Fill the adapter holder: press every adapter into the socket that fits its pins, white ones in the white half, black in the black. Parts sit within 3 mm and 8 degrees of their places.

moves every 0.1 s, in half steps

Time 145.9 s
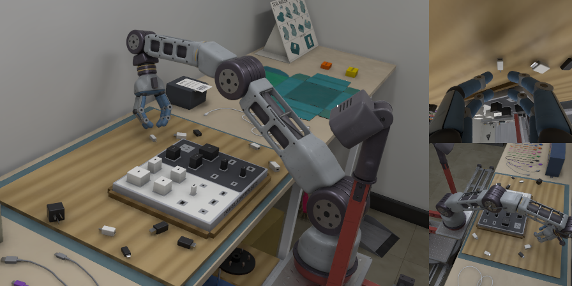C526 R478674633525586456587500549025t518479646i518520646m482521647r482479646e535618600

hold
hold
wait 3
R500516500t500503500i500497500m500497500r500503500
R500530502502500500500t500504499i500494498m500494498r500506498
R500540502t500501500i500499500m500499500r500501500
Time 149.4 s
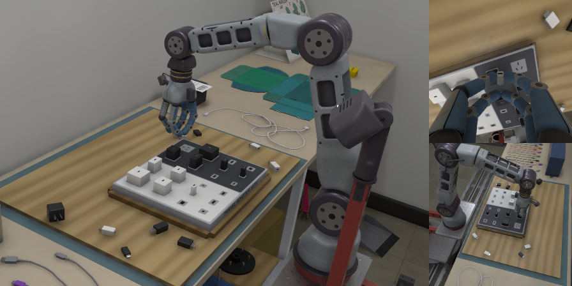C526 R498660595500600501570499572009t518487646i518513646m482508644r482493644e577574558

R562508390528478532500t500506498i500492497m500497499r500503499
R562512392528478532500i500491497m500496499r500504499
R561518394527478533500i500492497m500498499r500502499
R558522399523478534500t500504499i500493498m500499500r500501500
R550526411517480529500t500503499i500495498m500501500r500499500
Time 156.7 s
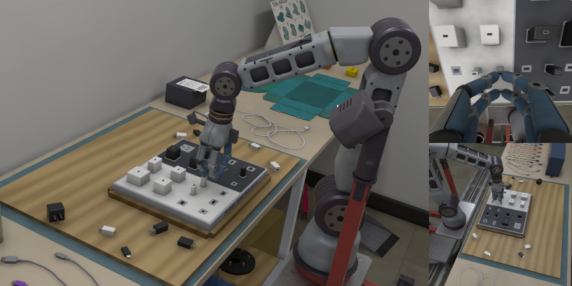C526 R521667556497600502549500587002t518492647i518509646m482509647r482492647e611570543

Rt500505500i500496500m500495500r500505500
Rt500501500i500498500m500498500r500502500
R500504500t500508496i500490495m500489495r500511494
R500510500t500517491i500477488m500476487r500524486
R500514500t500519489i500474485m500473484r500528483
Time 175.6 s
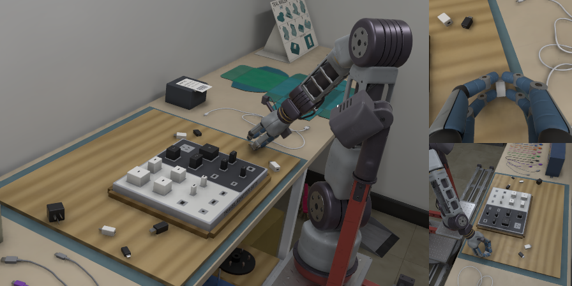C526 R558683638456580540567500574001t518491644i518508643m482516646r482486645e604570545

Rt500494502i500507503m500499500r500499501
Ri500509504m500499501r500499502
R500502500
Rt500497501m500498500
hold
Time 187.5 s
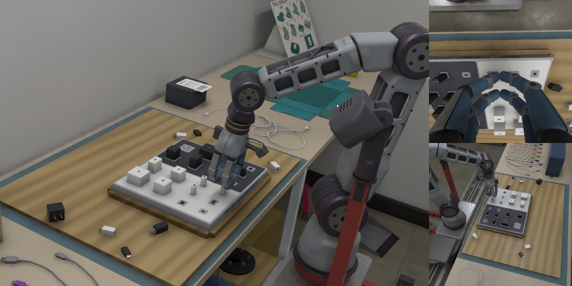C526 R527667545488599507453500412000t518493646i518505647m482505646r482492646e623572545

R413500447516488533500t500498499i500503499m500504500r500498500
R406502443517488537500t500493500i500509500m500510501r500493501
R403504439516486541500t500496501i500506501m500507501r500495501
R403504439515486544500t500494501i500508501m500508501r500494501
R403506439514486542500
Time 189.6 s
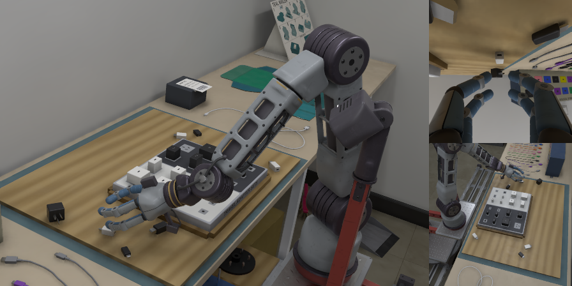C526 R465673509414549517480500402028t518478647i518522647m482522647r482478647e577574529

R500532500500504498500t500502499i500496499m500497499r500503499
R500542500t500507498i500490497m500490497r500510497
R500538500500502500500t500501500i500499500m500499500r500501500
R500528500t500504499i500494498m500495498r500505498
R502514500t500498501i500504501m500503501r500496501
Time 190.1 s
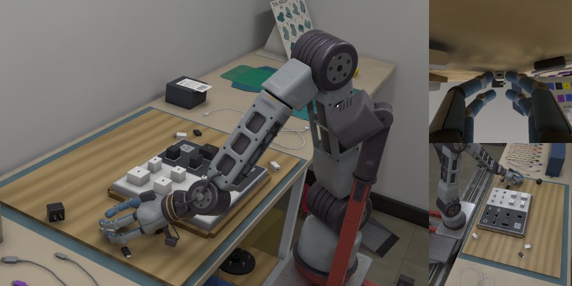C526 R465682509415549519478499402017t518482646i518515645m482516645r482484645e571577525

Rt500499501m500503501r500497501
hold
Rt500499501i500501501m500501501r500500501
Rt500503500i500497501m500496500r500504500
Rt500504500
Rm500495500r500504500
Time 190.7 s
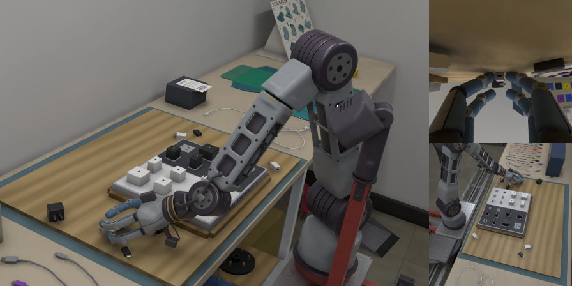C526 R465682508415549519478499402016t518484646i518516646m482516646r482484646e570577525

Rt500508497i500487495m500487495r500513495
R499502502t500514494i500478490m500480491r500521491
Rt500511495i500480492m500484493r500516493
Rt500510496i500483493m500492497r500508497
Rt500509497i500485495m500495498r500506498
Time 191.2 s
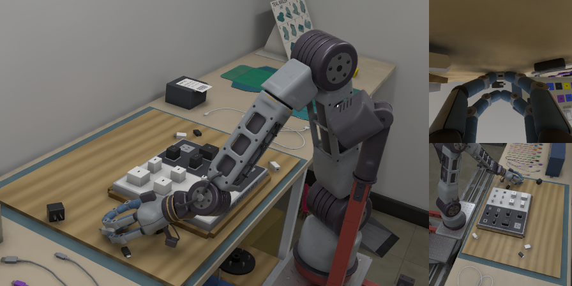C526 R465682509415549519478499402011t518487646i518514646m482506643r482494643e570577525

Rt500508497i500487495m500496498r500504498
Rt500507498i500488496m500497499r500503499
Rt500505498i500491497m500499500r500501500
R499490502501502494500t500504498i500492497m500501500r500500501
R499480502499504488500t500502499i500496499m500504501r500496501
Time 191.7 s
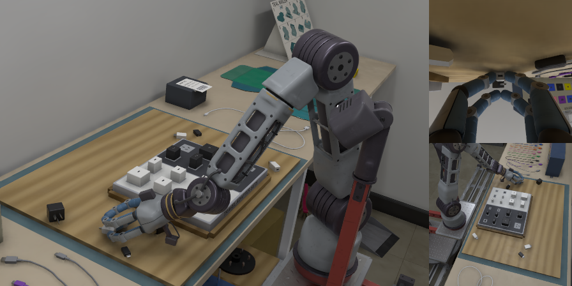C526 R465680509417552520477500403012t518486646i518514646m482507644r482493644e571577526

R501468504495512481500t500501500i500497500m500505502r500495502
R503464505492518475500t500503499i500496499m500502501r500498501
R505460505491524473500
R510466508487536472500t500504499m500499500
R517472510485546471500i500495498
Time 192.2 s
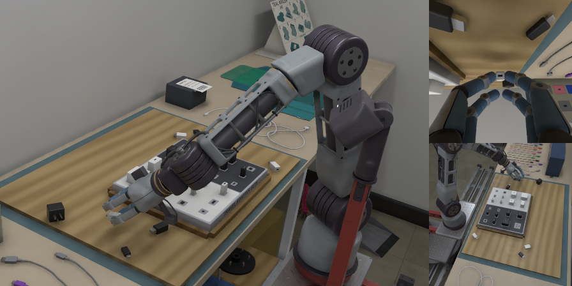C526 R468672511437571531454499411013t518486646i518514647m482510645r482490645e576575529

R524478515482554469500
R533480519476568469500
R543482524471586472500t500503499i500496499m500501500r500499500
R550486529468598477500t500502499i500497499
R555490532469602483500i500498499m500502501r500498500
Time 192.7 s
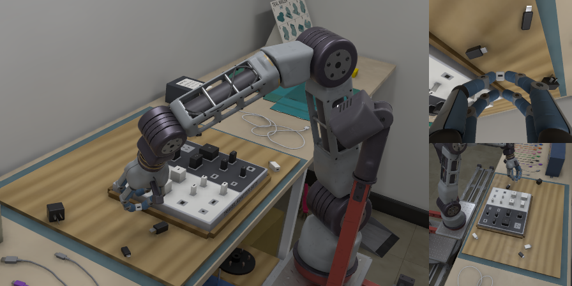C526 R480667517484591538407499464013t518486647i518515647m482511645r482490645e571576529

R561492530469604491500m500502501
R562494528471606499500t500503499i500496499m500501500
R566496525472606505500t500504499i500494499m500498500r500502500
R565500523473604509500i500494498m500498499
R566500519477602514500m500498499
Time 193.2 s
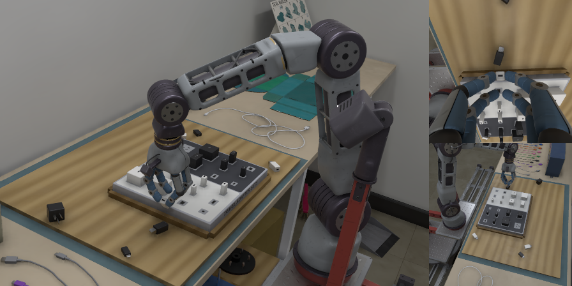C526 R498667523507599513418499557013t518486647i518514647m482510645r482490645e578574537

R565500515482602517500i500495498
R565500513485604522500t500503499i500497499m500501501r500499500
R562502509488604526500t500502499m500502501r500498500
R557502505493596529500i500498499m500503501
R550504504498588527500r500498501
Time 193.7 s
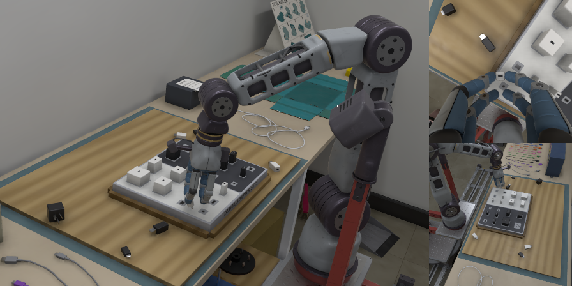C526 R514667525488599502497498600013t518486647i518515647m482512646r482489645e604570544

R544504502503578528500
R535504502507570527500t500503499i500496499m500499500r500501500
R527504500508556525500i500495499
R518504500507538521500m500498500r500502499
R510504500506522515500
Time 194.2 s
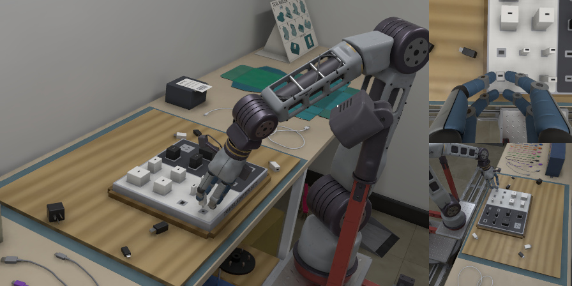C526 R521668526471594518547498588013t518486646i518515647m482511646r482490645e618571550

R504502501504510509500i500496499
R502502500503504503500t500502499i500497499m500501500r500499500
hold
Rm500502500r500498500
hold
Rt500503499i500496499m500499500r500501500
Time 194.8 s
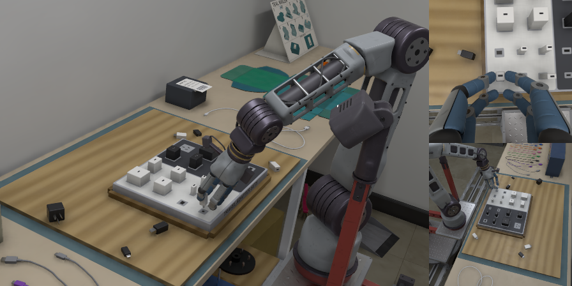C526 R521669526469593520549498587013t518486646i518515647m482512646r482488645e618571551

Rt500504499i500494498m500497499r500503500
hold
hold
Ri500495498
R500502500500500502500t500502499i500496499m500502501r500498500
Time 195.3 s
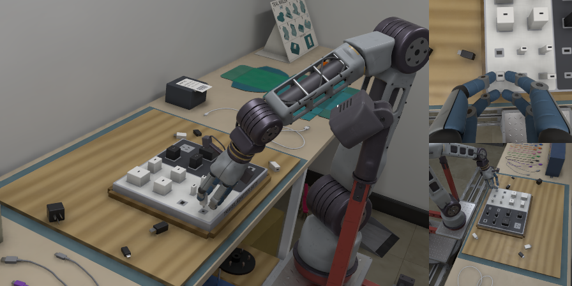C526 R521669526469593520549498587013t518486647i518515647m482509645r482491645e618571551

R500508500501500506500i500497499
R500512500502500508500i500498499m500503501r500497501
R500512500503500505500
R500510500503500503500
R500510500i500496499m500499500
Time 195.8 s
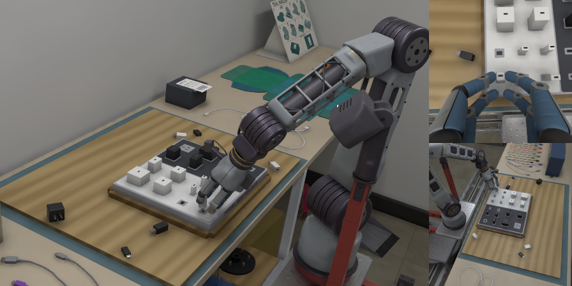C526 R521671526464591522549498587013t518486646i518515647m482512646r482489646e618571551

R502508500t500503499r500501499
R504506499i500495498
R506506499
hold
R502504500500500500500i500495499m500499499r500501500
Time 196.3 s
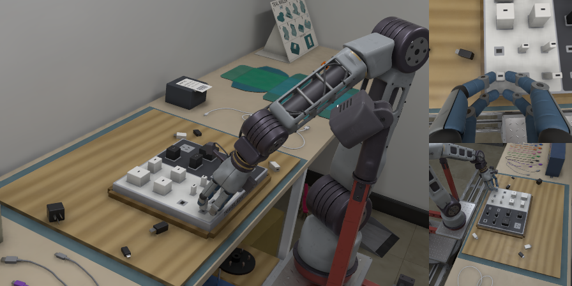C526 R522672526464591522549498587013t518486646i518515646m482511646r482490645e618571551

Rt500504499m500498499
hold
hold
Rt500508497i500487495m500492497r500508497
Rt500517492i500474488m500481490r500520490
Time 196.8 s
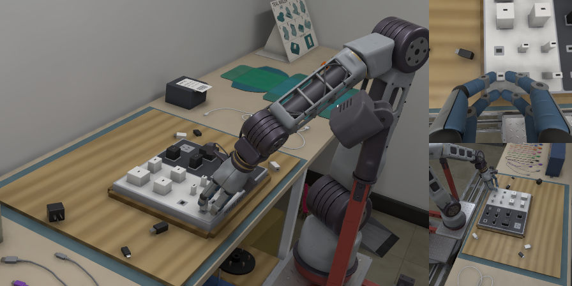C526 R522672526464590522549498587012t518487646i518514647m482507644r482493644e618571551

Rt500525486i500463478m500471481r500530481
Rt500521489i500470483m500479487r500521487
R500502500t500514494i500479491m500488495r500512494
R500504500t500511496i500483493m500492497r500508496
Rt500511495
R500506500t500514493i500478490m500487493r500513493
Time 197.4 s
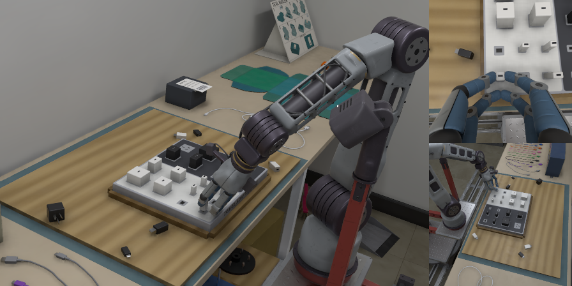C526 R522673526464590522549498587011t518487646i518514646m482506644r482495644e618571551

R500506500t500517492i500475488m500484491r500516491
R500506500t500520491i500471485m500480489r500520489
R500508500t500522489i500468482m500478487r500523486
R500510500t500524487i500465479m500475484r500526483
Rt500525486i500464477m500473482r500527482
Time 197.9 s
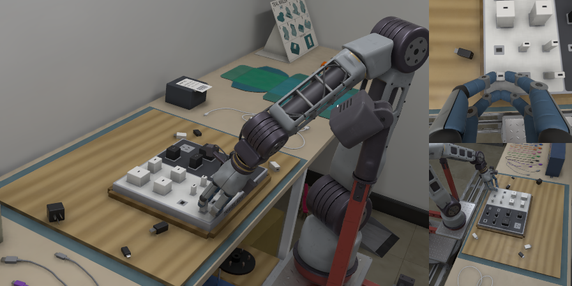C526 R522674526464590522550498587010t518488646i518513646m482505643r482495643e617571551

Ri500464478m500473483
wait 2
R500504500t500514494i500478490m500485492r500516492
R500502500t500501499i500498499m500498499r500502499
Rt500499500i500501500m500501500r500499500
R500500500
R500486500497500495500t500499500
